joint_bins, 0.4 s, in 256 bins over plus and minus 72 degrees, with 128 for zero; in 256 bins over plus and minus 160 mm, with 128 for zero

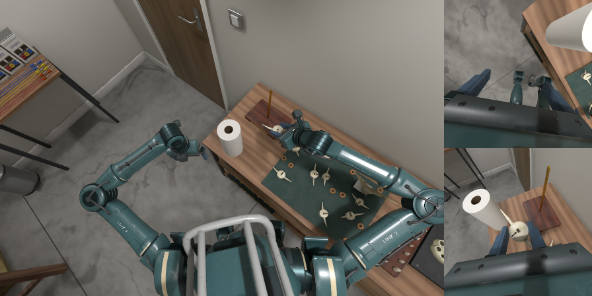R joints 118 55 -107 114 -91 43 24, 523 -132 257, 57 48 -67, 65 -76 0, 39. L joints 118 50 -98 106 111 -98 57, 418 214 252, 0 0 -100, 0 -100 0, 110. Torso joints 251. Base. Camera 146 -31 1032, 36 14 -92, 3 -99 -14

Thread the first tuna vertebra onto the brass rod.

131 101 127 97 120 136 154 79 128 128 128 128 128 128 128 255 127 128 128 128
